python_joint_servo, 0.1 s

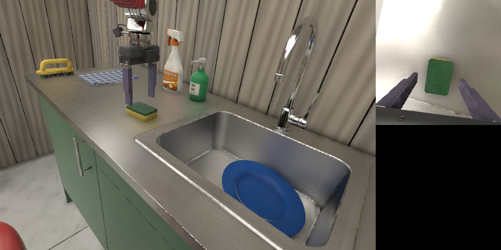R joints -26 29 80 0 72 -74, 576 273 980, -1 -1 -100, 98 18 -1, 94. Camera 192 -282 1243, 67 57 -47, 69 -72 10
arm.servo_j([-0.457, 0.511, 1.393, -0.001, 1.248, -1.297])
arm.gripper.move(0.094)

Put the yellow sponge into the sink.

arm.servo_j([-0.456, 0.508, 1.396, 0.001, 1.246, -1.296])
